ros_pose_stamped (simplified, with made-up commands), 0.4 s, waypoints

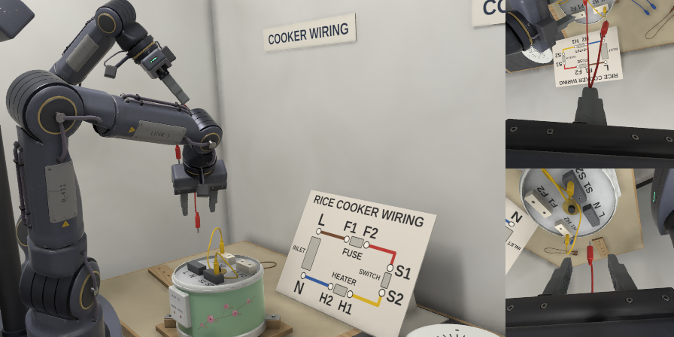R 372 -72 320, 10 57 -82, -98 18 0, 50. L 379 -8 561, 57 -9 -82, 17 99 0, 0. Base. Camera 17 -1198 606, 40 90 -17, 91 -41 -7
right_pose: {position: {x: 0.3722, y: -0.0717, z: 0.3197}, orientation: {x: -0.611, y: 0.732, z: 0.194, w: 0.230}}
right_gripper: {position: 0.0500}
left_pose: {position: {x: 0.3785, y: -0.0080, z: 0.5606}, orientation: {x: 0.082, y: 0.950, z: -0.024, w: 0.301}}
left_gripper: {position: 0.0000}
base: {forward: 0.0000, left: 0.0000, turn_left: 0.000}

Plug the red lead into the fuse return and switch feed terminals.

right_pose: {position: {x: 0.3725, y: -0.0718, z: 0.3194}, orientation: {x: -0.610, y: 0.732, z: 0.196, w: 0.230}}
left_pose: {position: {x: 0.3784, y: -0.0076, z: 0.5604}, orientation: {x: 0.083, y: 0.950, z: -0.024, w: 0.300}}
base: {forward: -0.0001, left: -0.0001, turn_left: 0.000}
